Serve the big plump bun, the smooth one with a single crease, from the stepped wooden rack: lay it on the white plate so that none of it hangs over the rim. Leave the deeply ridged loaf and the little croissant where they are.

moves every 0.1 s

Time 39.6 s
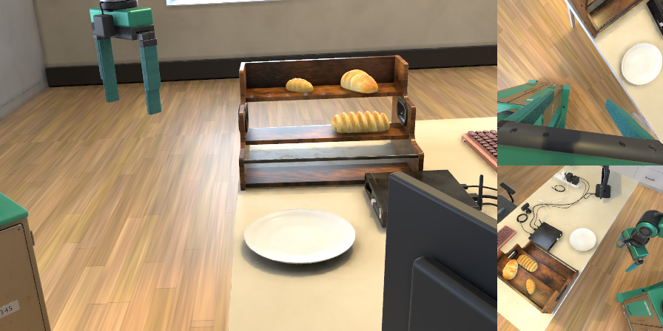C522 R442569496500600500569500428128e345457503

R499499499
R504498502501499499500
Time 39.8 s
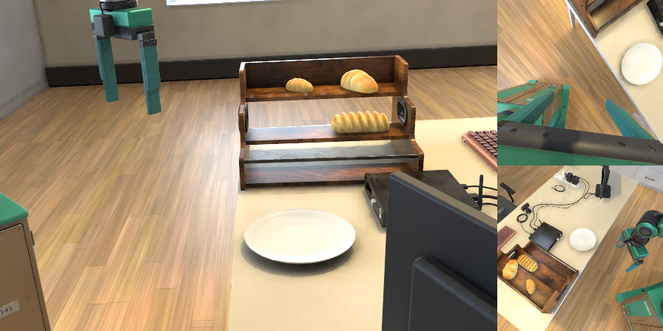C522 R442569496500600500570500428128e345457503

R512498508503497498500
R523497515506495497500
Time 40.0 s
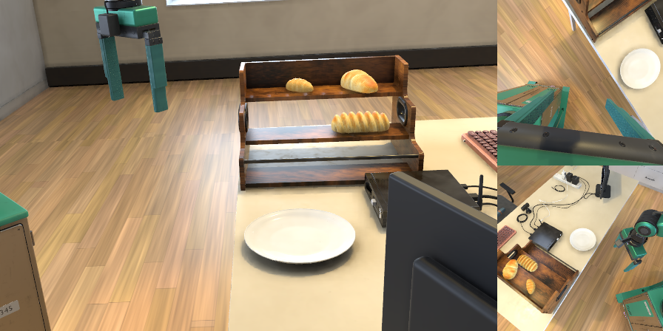C522 R445569498502600503572500430128e346458503

R533496520509494495500
R541495525511492494500
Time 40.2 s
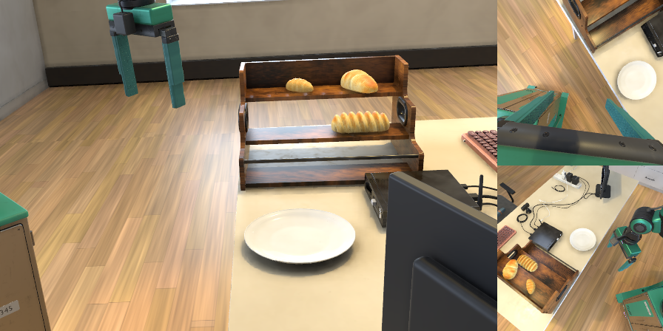C522 R453568502505599509575502434128e351458503

R544494528512491493497
R547494531513490492500
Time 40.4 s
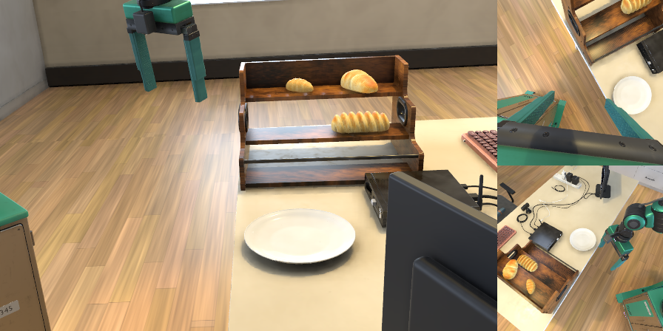C522 R463567509509598518580503439125e358459503

R548493532514490492500
R547493531513490493500
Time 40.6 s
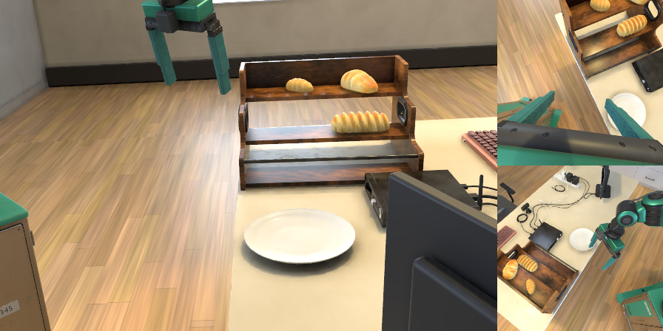C522 R471566514512596525583504444125e367461502

R547492530513490492500
R547492531514490492500
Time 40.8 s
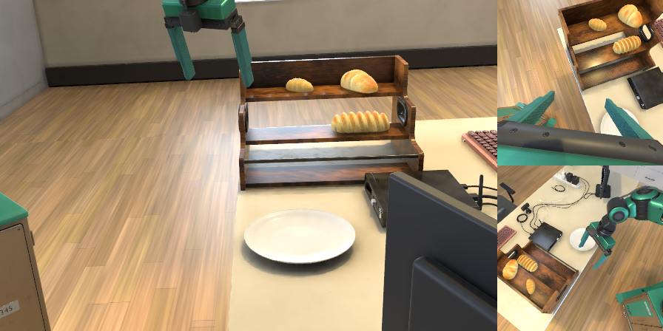C522 R483564521516592536588504452125e376464501

R546493530514491492497
R547494532513491493500
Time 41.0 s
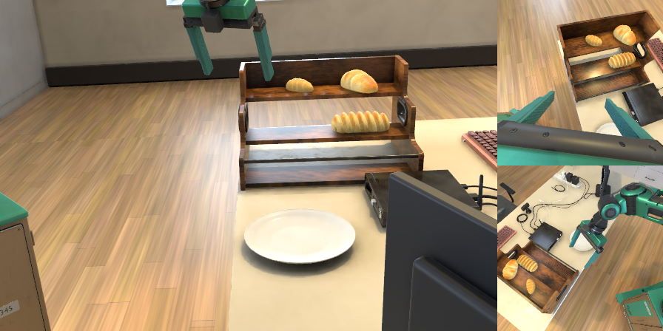C522 R493563527517588545591503459125e385468498

R547493532512491493500
R548495532512492494500
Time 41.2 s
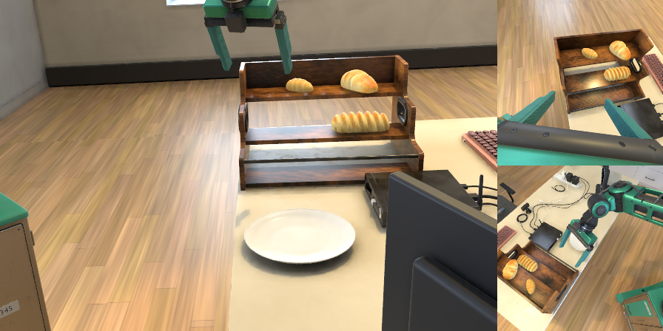C522 R503562534518583552594502465122e395473495

R546496531511493494500
R546498532509494494500
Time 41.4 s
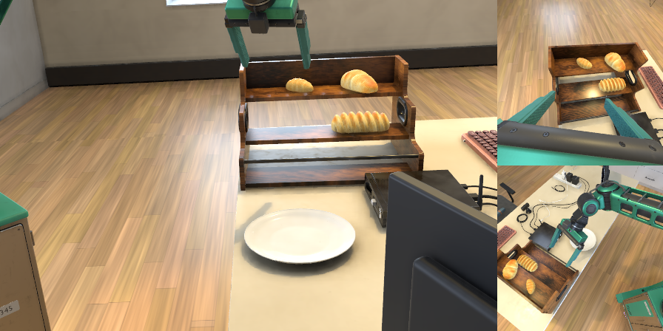C522 R513561540518579559595500470122e405480492

R546499532508495495500
R545501531507496496500
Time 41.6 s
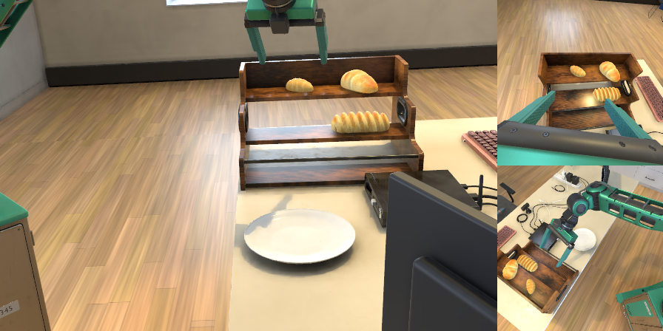C522 R523561546518576563596499474122e414488490

R546503531507497496500
R543503532505498497500
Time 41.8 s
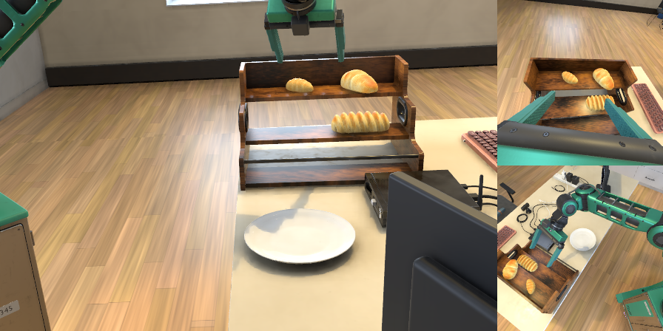C522 R533562553518573566597498476122e424498489

R544505532504498498500
R540506530e550581517
